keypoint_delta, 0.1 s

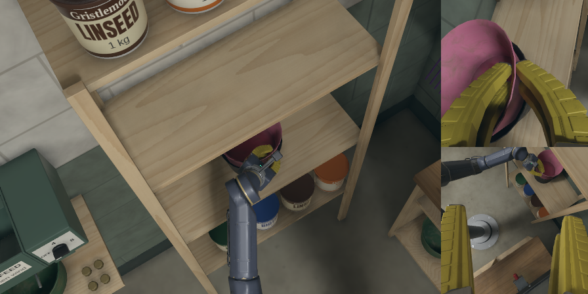R 378 815 440, -61 79 7, 15 3 99, 110. L -13 1421 687, 33 58 74, 72 35 -60, 2. Camera 2356, -10 89 45, 99 12 0

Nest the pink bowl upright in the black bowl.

R500500500 L500504499497498502503501497
